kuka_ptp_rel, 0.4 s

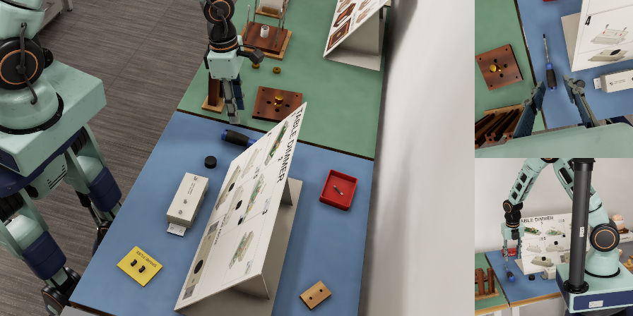R joints -71 28 -28 118 8 26 26, 380 318 982, 24 2 -97, 24 -97 4, 46. Torso joints 431. Base. Camera 710 -442 1750, -25 61 -76, 89 46 7

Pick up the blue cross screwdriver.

PTP_REL {A1 1.52, A2 7.67, A3 3.14, A4 -0.67, A5 4.48, A6 -7.17, A7 3.50}
